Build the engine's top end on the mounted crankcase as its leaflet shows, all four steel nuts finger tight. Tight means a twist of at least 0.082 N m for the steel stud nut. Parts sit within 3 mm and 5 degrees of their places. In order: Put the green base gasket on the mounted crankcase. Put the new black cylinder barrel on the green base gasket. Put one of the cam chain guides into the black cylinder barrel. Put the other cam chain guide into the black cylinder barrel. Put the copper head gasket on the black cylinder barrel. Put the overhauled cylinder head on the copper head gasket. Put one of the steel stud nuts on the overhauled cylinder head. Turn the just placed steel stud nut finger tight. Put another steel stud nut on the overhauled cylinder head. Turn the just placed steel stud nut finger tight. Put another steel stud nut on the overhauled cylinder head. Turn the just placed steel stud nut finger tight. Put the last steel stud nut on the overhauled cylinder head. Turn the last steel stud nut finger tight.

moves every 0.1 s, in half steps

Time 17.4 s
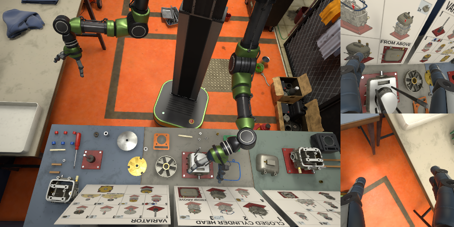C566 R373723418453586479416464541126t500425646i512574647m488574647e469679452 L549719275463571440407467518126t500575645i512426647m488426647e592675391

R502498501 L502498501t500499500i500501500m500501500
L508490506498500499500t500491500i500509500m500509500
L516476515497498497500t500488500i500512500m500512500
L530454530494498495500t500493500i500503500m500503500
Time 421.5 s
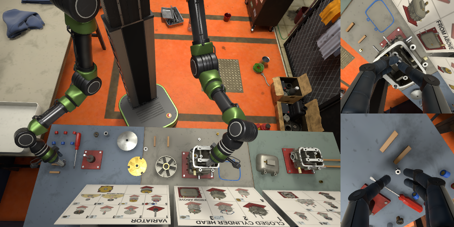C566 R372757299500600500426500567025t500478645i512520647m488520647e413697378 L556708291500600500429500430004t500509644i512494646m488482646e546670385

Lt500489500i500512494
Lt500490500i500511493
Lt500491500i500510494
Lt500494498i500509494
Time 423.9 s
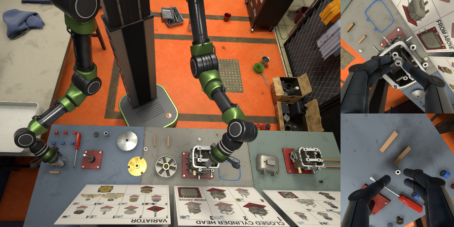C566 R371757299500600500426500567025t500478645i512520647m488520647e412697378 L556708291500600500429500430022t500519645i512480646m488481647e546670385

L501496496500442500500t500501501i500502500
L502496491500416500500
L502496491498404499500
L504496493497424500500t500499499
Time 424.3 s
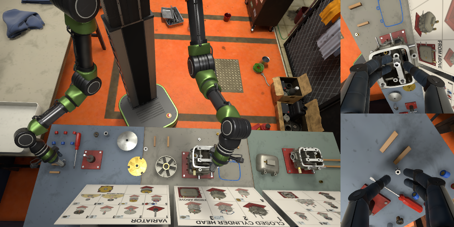C566 R371757299500600500426500567025t500478645i512520647m488520647e412697378 L556708289500600501469501405022t500520646i512481646m488481647e543673387

L503496497497456500500t500499499
hold
hold
hold
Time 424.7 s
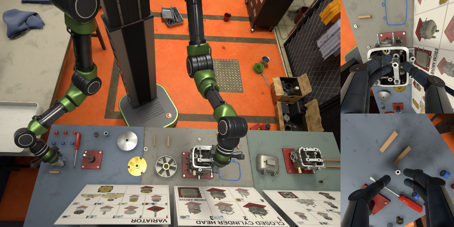C566 R371757299500600500426500567025t500478645i512520647m488520647e412697378 L556707288500600500481500402021t500519645i512481646m488481647e542674387

L501500506500502497500t500499500i500501500m500501500
Lt500496500i500504500m500505500
hold
Lt500496500i500504500m500505500
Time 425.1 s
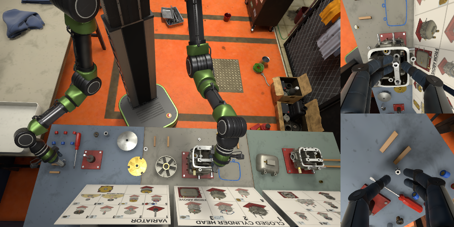C566 R371757299500600500426500567025t500478645i512520647m488520647e412697378 L556708289501600500480500402014t500516645i512484646m488485647e541674388

Lt500496500i500504500m500505500
L500500503500506500500t500496500i500504500m500505500
L499500504500544500500t500496500i500504500m500505500
L499498504500586500500t500496500i500504500m500505500
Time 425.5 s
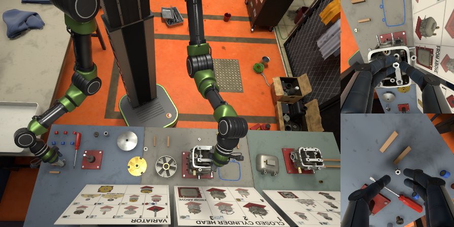C566 R371757299500600500426500567025t500478645i512520647m488520647e412697378 L556708289501600501467501406005t500512645i512489646m488491647e542674387

L499498504500616500500t500498500i500504500m500505500
L499498504499628502500t500501500i500505500m500505500
L499498504500632503500i500505500m500501500
L501496506500624503500t500496499i500502499m500502499
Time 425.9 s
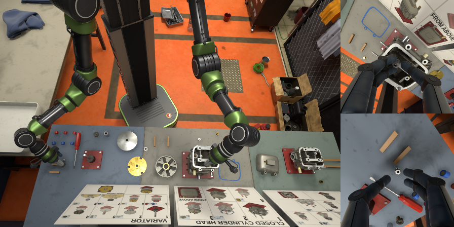C566 R371757299500600500426500567025t500478645i512520647m488520647e412697378 L555708289501600500411501454009t500518647i512490648m488494647e547666381

L501496506500588503500t500489496i500504497m500504497
Lt500482494i500507497m500506497
hold
L505498504500510500500t500496498i500502499m500501499
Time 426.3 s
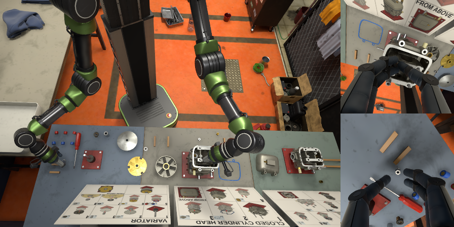C566 R371757299500600500426500567025t500478645i512520647m488520647e413697378 L555708289500600499402500480000t500509644i512494645m488498645e549659377

Lt500495498i500502499m500501499
L502498504
hold
Lt500496498i500501499m500499500
Lt500501499i500497500m500493501
Lt500507501i500491501m500487502
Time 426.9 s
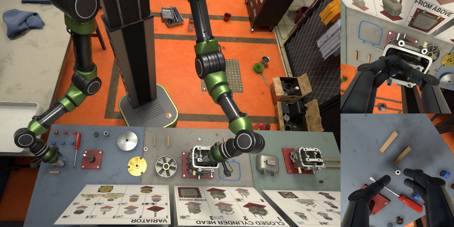C566 R371757299500600500426500567025t500478645i512520647m488520647e413697378 L555708289500600499402500482000t500509644i512493645m488498644e549658376

Lt500509501i500490501m500485502
Lt500508501i500490501m500484503
Li500492501m500484503
Li500497501m500493502
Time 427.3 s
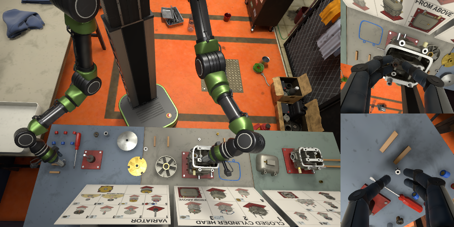C566 R371757299500600500426500567025t500478645i512520647m488520647e413697378 L556708289500600499402500482017t500518645i512483646m488484646e549658376

Li500500501m500499500
L500498503500476500500i500502500m500503500
L502500501500434500500
L502500501500396500500
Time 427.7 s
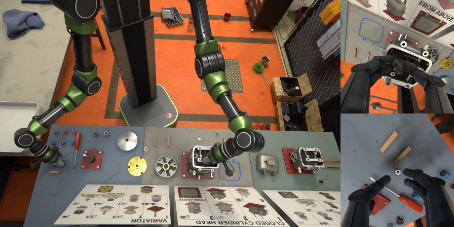C566 R371757299500600500426500567025t500478645i512520647m488520647e412697378 L556708289501600500405501468020t500519645i512482647m488482647e549661378

L502498501500376500500
L502496501497370500500
L502498501497368500500
L502498501497392500500
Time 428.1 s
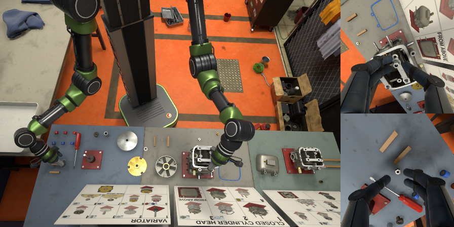C566 R371757299500600500426500567025t500478645i512520647m488520647e412697378 L556708289501600501453501412019t500519645i512482647m488482647e544672386

L500498500497434500500
hold
hold
hold
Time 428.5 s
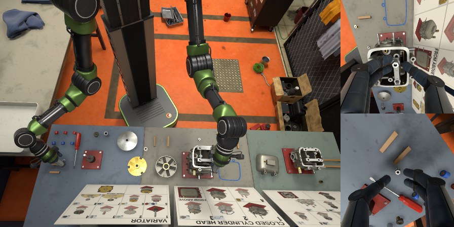C566 R371757299500600500426500567025t500478645i512520647m488520647e412697378 L556708289500600500481500402019t500519645i512482647m488482647e541674388

hold
L495498509500504500500
L491498514
L491498514500504500500
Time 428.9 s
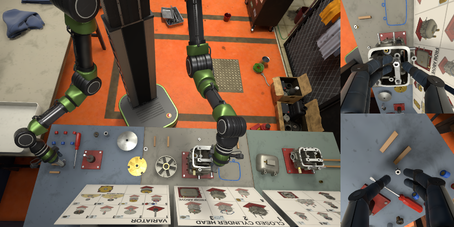C566 R371757299500600500426500567025t500478645i512520647m488520647e412697378 L556708289501600500479500402019t500519645i512482647m488482647e541675388

hold
hold
hold
Lt500497501i500504500m500505500
Lt500496501i500505500
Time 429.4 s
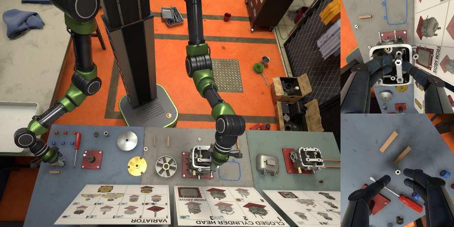C566 R371757299500600500426500567025t500478645i512520647m488520647e412697378 L555708290501600500478500402018t500518645i512483647m488483647e541675389

Lt500496500i500505500m500506500
Lt500494500i500505500m500506500
Lt500494500i500505500m500506500
Lt500497500i500505500m500506500
